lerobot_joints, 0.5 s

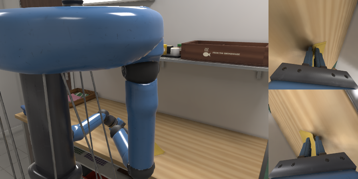R joints -52 -5 97 -43 -87 -6, 410 -44 29, 58 -36 -73, -62 39 -68, 19. L joints 4 -4 95 29 -58 -136, 540 155 26, 57 -38 -73, 61 -40 69, 12. Torso joints 737. Base. Camera -496 -552 724, 81 51 -30, 53 -85 -2
{"right_j1.pos": -51.6, "right_j2.pos": -5.1, "right_j3.pos": 97.4, "right_j4.pos": -42.8, "right_j5.pos": -87.5, "right_j6.pos": -6.0, "right_grip.pos": 20, "left_j1.pos": 4.0, "left_j2.pos": -3.6, "left_j3.pos": 95.2, "left_j4.pos": 29.2, "left_j5.pos": -58.2, "left_j6.pos": -135.7, "left_grip.pos": 13, "t1.pos": 737.4, "forward.pos": 0.0, "left.pos": 0.0, "turn_left.pos": 0.0}

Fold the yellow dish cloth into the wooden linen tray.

{"right_j1.pos": -53.3, "right_j2.pos": -5.3, "right_j3.pos": 98.4, "right_j4.pos": -42.9, "right_j5.pos": -89.3, "right_j6.pos": -5.3, "right_grip.pos": 21, "left_j1.pos": 5.2, "left_j2.pos": -5.0, "left_j3.pos": 97.5, "left_j4.pos": 29.6, "left_j5.pos": -59.5, "left_j6.pos": -136.3, "left_grip.pos": 21, "t1.pos": 737.4, "forward.pos": 0.0, "left.pos": 0.1, "turn_left.pos": 0.0}
